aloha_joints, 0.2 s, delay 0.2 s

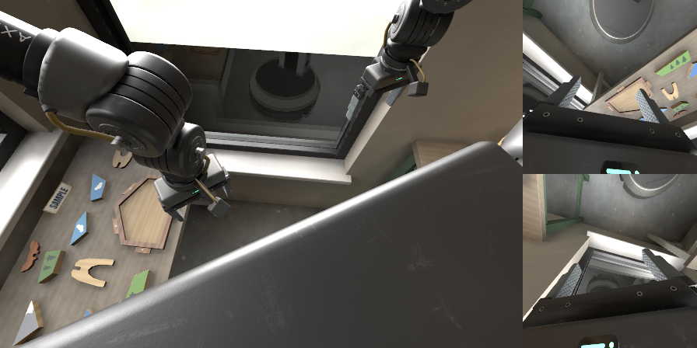R joints -39 123 21 125 -57 8 144, 390 -451 327, 0 0 -100, 0 100 0, 110. L joints 112 -7 -113 127 -57 3 -133, 326 10 303, 0 0 -100, -12 99 0, 99. Torso joints 851. Base. Camera 108 -27 777, 43 -19 -88, -40 -92 0
[1.950, -0.120, -1.968, 2.215, -0.999, 0.054, -2.316, 0.90, -0.685, 2.141, 0.359, 2.176, -0.998, 0.138, 2.511, 1.00, 0.851, 0.000, 0.000, 0.000]

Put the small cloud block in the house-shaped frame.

[1.826, 0.114, -2.126, 2.229, -0.998, -0.098, -2.019, 0.54, -0.682, 2.140, 0.358, 2.177, -0.999, 0.139, 2.510, 1.00, 0.850, 0.000, 0.000, 0.000]
